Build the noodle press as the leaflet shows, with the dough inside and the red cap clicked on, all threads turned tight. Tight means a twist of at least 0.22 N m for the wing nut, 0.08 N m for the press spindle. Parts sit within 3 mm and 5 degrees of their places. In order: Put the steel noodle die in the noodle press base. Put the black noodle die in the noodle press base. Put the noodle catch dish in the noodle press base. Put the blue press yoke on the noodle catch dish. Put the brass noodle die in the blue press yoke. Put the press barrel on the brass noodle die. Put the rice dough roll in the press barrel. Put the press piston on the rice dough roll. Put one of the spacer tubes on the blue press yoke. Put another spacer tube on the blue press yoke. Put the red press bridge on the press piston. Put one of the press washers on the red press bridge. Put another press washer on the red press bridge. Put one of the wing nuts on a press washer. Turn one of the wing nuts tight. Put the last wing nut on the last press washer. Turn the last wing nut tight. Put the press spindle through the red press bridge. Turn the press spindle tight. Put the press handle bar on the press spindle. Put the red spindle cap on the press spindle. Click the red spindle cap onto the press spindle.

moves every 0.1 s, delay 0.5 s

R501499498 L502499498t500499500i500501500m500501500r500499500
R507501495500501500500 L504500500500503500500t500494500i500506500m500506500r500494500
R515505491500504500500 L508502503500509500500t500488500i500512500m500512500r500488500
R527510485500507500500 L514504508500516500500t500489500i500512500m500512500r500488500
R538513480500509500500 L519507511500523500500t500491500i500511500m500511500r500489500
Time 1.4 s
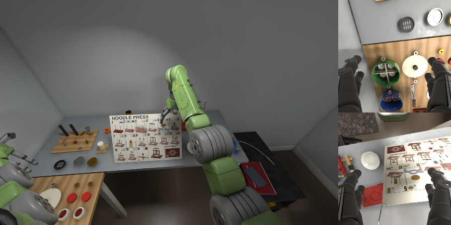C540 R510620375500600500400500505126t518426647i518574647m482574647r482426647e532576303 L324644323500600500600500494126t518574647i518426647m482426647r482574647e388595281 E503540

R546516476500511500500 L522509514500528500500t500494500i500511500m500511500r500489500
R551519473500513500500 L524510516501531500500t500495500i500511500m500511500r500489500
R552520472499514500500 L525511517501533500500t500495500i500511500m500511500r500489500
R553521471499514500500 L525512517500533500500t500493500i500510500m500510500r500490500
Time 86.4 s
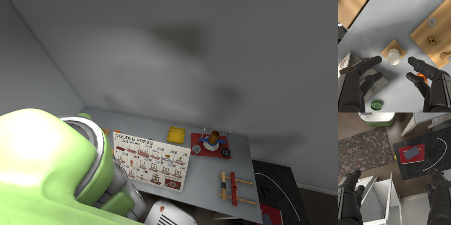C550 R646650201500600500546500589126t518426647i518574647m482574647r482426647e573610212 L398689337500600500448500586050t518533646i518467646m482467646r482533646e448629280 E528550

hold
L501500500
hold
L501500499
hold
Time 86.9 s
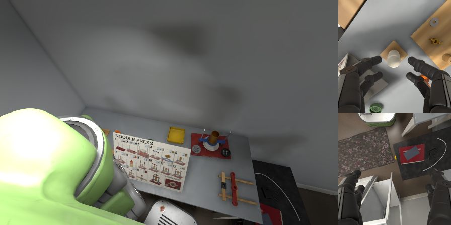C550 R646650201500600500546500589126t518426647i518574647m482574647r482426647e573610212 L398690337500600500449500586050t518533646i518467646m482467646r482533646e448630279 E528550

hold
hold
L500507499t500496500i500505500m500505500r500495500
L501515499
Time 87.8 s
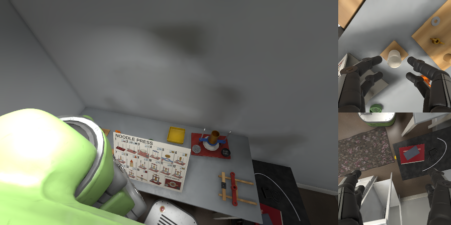C550 R646650201500600500546500589126t518426647i518574647m482574647r482426647e573610212 L398693337500600500448500586044t518530646i518470646m482470646r482530647e449630279 E528550

Lt500496499i500506499m500506499r500494499
Lt500490497i500514496m500514496r500486496
L500499499t500500501i500498501m500498501r500502501
Lt500501502i500498502m500498502r500502502
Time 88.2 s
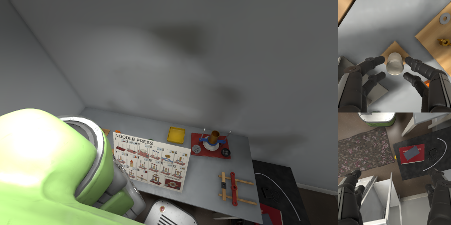C550 R646650201500600500546500589126t518426647i518574647m482574647r482426647e573610212 L398700337500600500448500586037t518527646i518474646m482474646r482526646e449632279 E528550

Lt500503501i500499501m500498501r500501501
Lt500499499i500504499m500504499r500496499
L500495499t500498499i500504499m500505499
L500489500t500497501i500503501m500503501r500497501
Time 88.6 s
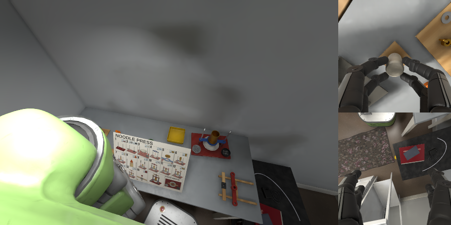C550 R646650201500600500546500589126t518426647i518574647m482574647r482426647e573610212 L398700337500600500448500586022t518520645i518482644m482483644r482518645e449632279 E528550

L500480501m500502501r500502501
L502472504t500497501i500503501m500503501
L507464514t500495500i500504500m500504500
L512460526t500495500i500505500m500505500
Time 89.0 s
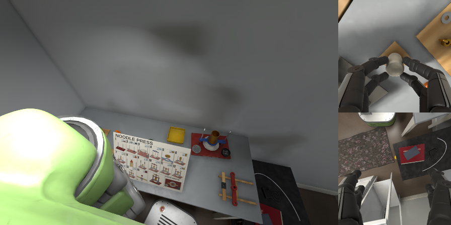C550 R646650201500600500546500589126t518426647i518574647m482574647r482426647e573610212 L398700337500600500448500586025t518522645i518481645m482482645r482519646e449632279 E528550

L517461536t500495500i500505500m500505500
L520463542t500495500i500505500m500505500
L525466542t500495500i500505500m500505500
L530466539t500495500i500505500m500505500
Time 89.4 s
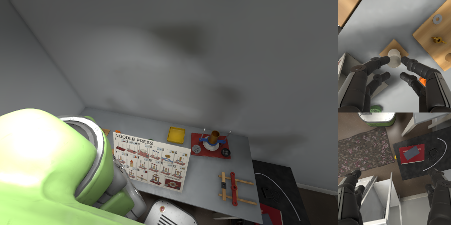C550 R646650201500600500546500589126t518426647i518574647m482574647r482426647e573610212 L400689339500600500448500586018t518518647i518484647m482485647r482520647e449629280 E528550

Re500499500 L538469531t500495500i500505500m500505500e506490520
L546471523t500495500i500505500m500504500
L552476515t500498499i500503499m500503499r500497499
L555478509t500497498i500505498m500504498r500494499
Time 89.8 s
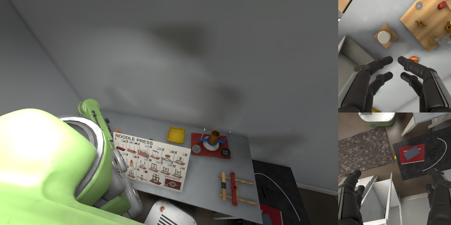C550 R646650201500600500546500589126t518426647i518574647m482574647r482426647e573610212 L408673356499600500448500586005t518511647i518490647m482491647r482521647e447621290 E528550

L557481504500501499500t500496498i500506497m500504498r500494499
L557482500i500505498
L558485497
L558487496r500499500
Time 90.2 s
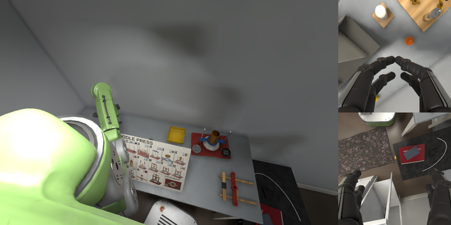C550 R646649201500600500546500589126t518426647i518574647m482574647r482426647e573609212 L427661367499600500448500586000t518507647i518494647m482496647r482520646e452616296 E528550

L558488494
L559488493
L559489492
L558490491t500497499
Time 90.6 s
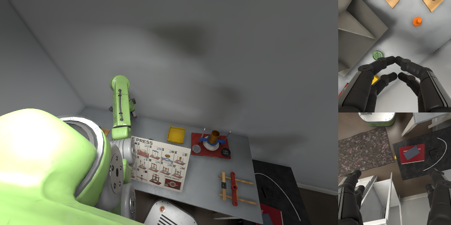C550 R646650201500600500546500589126t518426647i518574647m482574647r482426647e573609212 L451653368499600500449499586000t518507647i518494647m482499645r482515645e460611294 E528550

L559490491
L558490491
L558491492
L558492491500501499500i500504498
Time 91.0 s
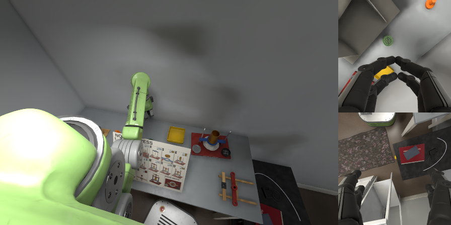C550 R646650201500600500546500589126t518426647i518574647m482574647r482426647e573609212 L475648365499600500449499586000t518507647i518494647m482499645r482514646e467607292 E528550

L558492491
L559492491
L558494491t500498499
L558495491
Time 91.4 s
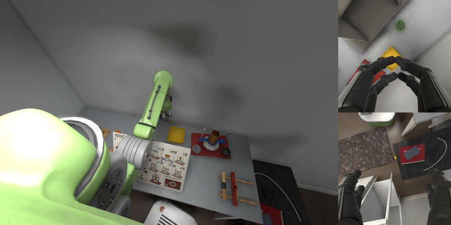C550 R646650201500600500546500589126t518426647i518574647m482574647r482426647e573609212 L500644362499600500449499586000t518507647i518494647m482499645r482514646e475602292 E528550

L558497491
L559498491
L558499491
L558501490
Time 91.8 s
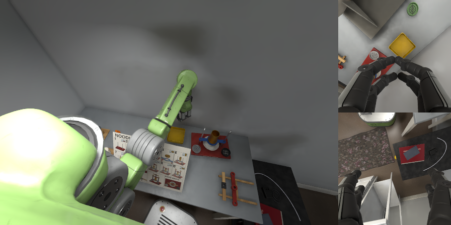C550 R646650201500600500546500589126t518426647i518574647m482574647r482426647e573609212 L525641358499600500450499587000t518507647i518494647m482499645r482514646e485597295 E528550

L556508490500501498500
L551516492
L535526495
L518533497
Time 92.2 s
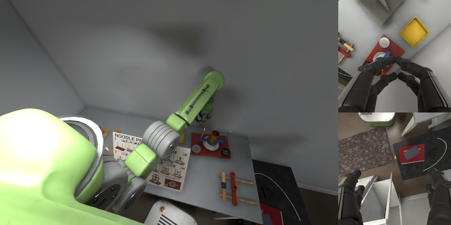C550 R646650200500600500546500589126t518426647i518574647m482574647r482426647e572609212 L550641355499600500450499587000t518507647i518494647m482499645r482514646e499593299 E528550

L505531499
L499522501
L497511501
L497504500
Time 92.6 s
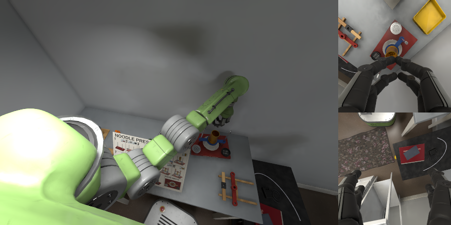C550 R645650200500600500546500589126t518426647i518574647m482574647r482426647e572609212 L571647351499600499451500587000t518507647i518494647m482499645r482514646e512591302 E528550

hold
hold
hold
hold
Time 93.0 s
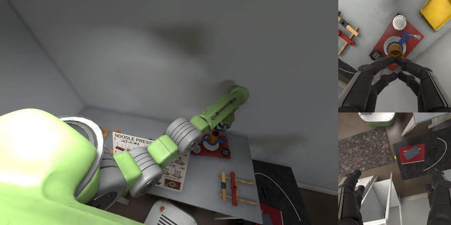C550 R645650200500600500546500589126t518426647i518574647m482574647r482426647e572609212 L573657351500600500451500587000t518507647i518494647m482499645r482514646e513595302 E528550

L497499500
hold
hold
hold
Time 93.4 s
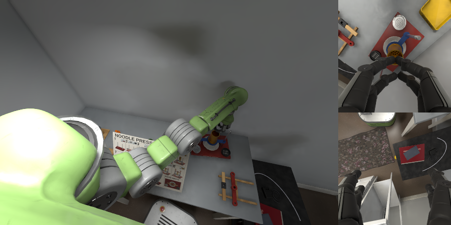C550 R645650200500600500546500589126t518426647i518574647m482574647r482426647e572609212 L573657351500600500451500587000t518507647i518494647m482499645r482514646e513596302 E528550

L489494500
L479489501t500503499i500498499m500495501r500502500
L465486502t500512500i500487500m500484502r500507501
L455484503t500518500i500480501m500477502r500510501
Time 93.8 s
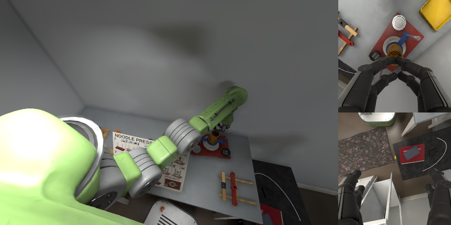C550 R645650200500600500546500589126t518426647i518574647m482574647r482426647e572609212 L573657351500600500451500587000t518507647i518494647m482499645r482514646e512596302 E528550

L446485505i500482501m500481501
L441488506i500490500
L439492507
L439495508500499501500r500501500
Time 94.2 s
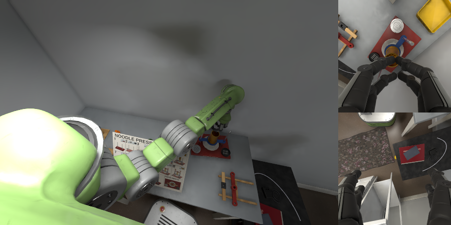C550 R645650200500600500546500589126t518426647i518574647m482574647r482426647e572609212 L565654352501600500451500587004t518511646i518491646m482494646r482516646e506597300 E528550

L439498508t500499500
L438500508
L438502508499500501500
L438504509
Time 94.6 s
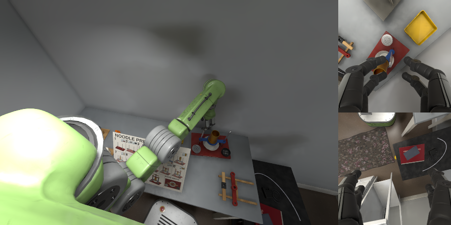C550 R646650200500600500546500589126t518426647i518574647m482574647r482426647e573609212 L543649354501600500451500587035t518526647i518475647m482476647r482524647e492599296 E528550

L438506509
L438507509
L439508509
L440509509
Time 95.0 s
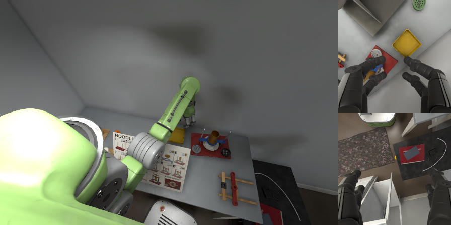C550 R646650200500600500546500589126t518426647i518574647m482574647r482426647e573609212 L518648358501600500450500587034t518525646i518475647m482475647r482525647e480602292 E528550

L440510509
L440511508
L441510508
L441511507501499501500
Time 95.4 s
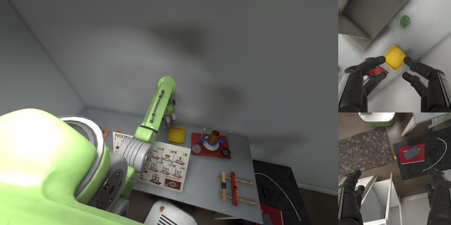C550 R646650201500600500546500589126t518426647i518574647m482574647r482426647e573609212 L492651362501600500450501587034t518525646i518475647m482475647r482525647e471605289 E528550

L440512506
L440513505
L440513503
L441513501
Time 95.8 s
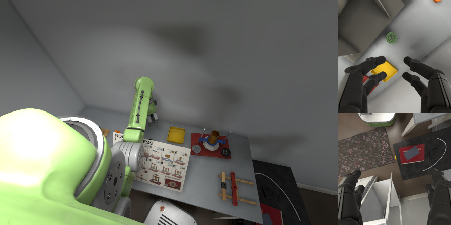C550 R646650201500600500546500589126t518426647i518574647m482574647r482426647e573609212 L468655365501600499450501587034t518525646i518475647m482475647r482525647e464608290 E528550

L441514499
L441515495
L443517489
L447519483
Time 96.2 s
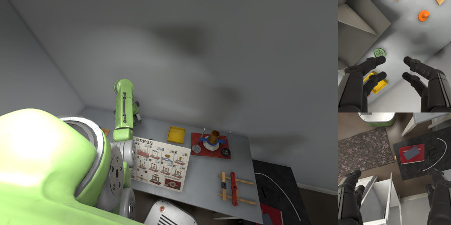C550 R646650201500600500546500589126t518426647i518574647m482574647r482426647e573609212 L443661368501600500449501586034t518525646i518475647m482475647r482525647e457612293 E528550

L454521472
L463522461500499502500
L473523452
L480522450
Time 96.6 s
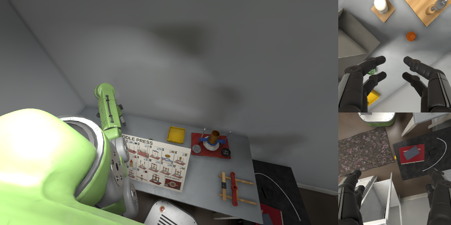C550 R646649200500600500546500589126t518426647i518574647m482574647r482426647e573609212 L419668366501600500449501586034t518525646i518475647m482475647r482525647e449614296 E528550

L485523456
L489524466
L493523481
L497521493
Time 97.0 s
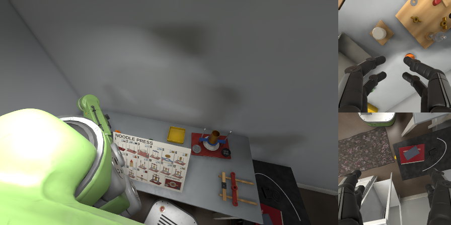C550 R646649201500600500546500589126t518426647i518574647m482574647r482426647e573609212 L403677351500600500448500586034t518525646i518475647m482475647r482525647e446620288 E528550

L499512500
hold
hold
hold
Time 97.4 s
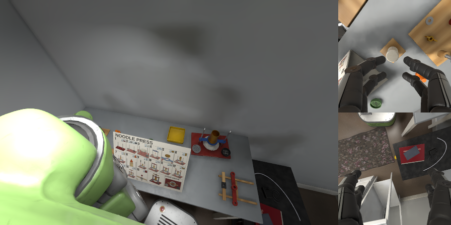C550 R646650201500600500546500589126t518426647i518574647m482574647r482426647e573609212 L398687337500600500448500586034t518525646i518475647m482475647r482525647e448626279 E528550

hold
hold
L501500500
hold
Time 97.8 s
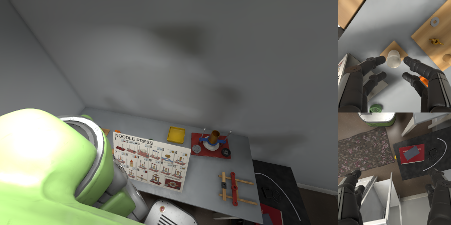C550 R646649201500600500546500589126t518426647i518574647m482574647r482426647e573609212 L398690337500600500448500586034t518525646i518475647m482475647r482525647e449627279 E528550

L501500499
hold
hold
hold
L499507499
